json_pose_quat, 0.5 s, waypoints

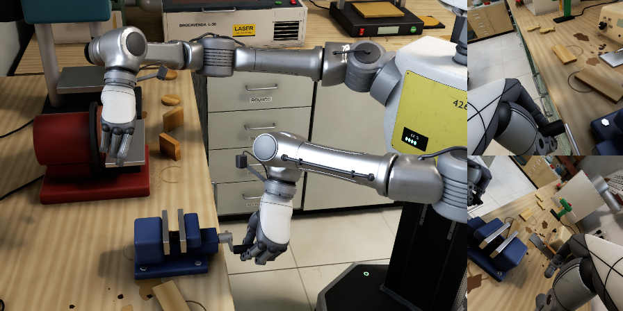R 736 -400 1037, 19 -9 -98, 59 81 4, 15, tips 16 29 122, 18 73 124, 7 46 80, -11 43 71. L 643 -115 890, 21 -35 -91, -58 -80 18, 0, tips 16 -34 134, 20 -47 133, 7 -49 68, -11 -46 60. Camera 1200 404 1645, -59 -59 -55, -71 70 1
{"right": {"position": [0.736, -0.400, 1.037], "rotation": [0.106, 0.311, 0.944, -0.013], "gripper": 0.015, "thumb": [0.016, 0.029, 0.122], "index": [0.018, 0.073, 0.124], "middle": [0.007, 0.046, 0.080], "ring": [-0.011, 0.043, 0.071]}, "left": {"position": [0.643, -0.115, 0.890], "rotation": [0.141, 0.935, -0.286, 0.153], "gripper": 0.000, "thumb": [0.016, -0.034, 0.134], "index": [0.020, -0.047, 0.133], "middle": [0.007, -0.049, 0.068], "ring": [-0.011, -0.046, 0.060]}}

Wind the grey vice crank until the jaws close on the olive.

{"right": {"position": [0.737, -0.398, 1.037], "rotation": [0.104, 0.310, 0.945, -0.009], "middle": [0.007, 0.047, 0.081]}, "left": {"position": [0.596, -0.179, 0.934], "rotation": [0.141, 0.936, -0.285, 0.152], "thumb": [0.016, -0.046, 0.131], "index": [0.022, -0.033, 0.126], "middle": [0.007, -0.048, 0.068], "ring": [-0.011, -0.046, 0.061]}}
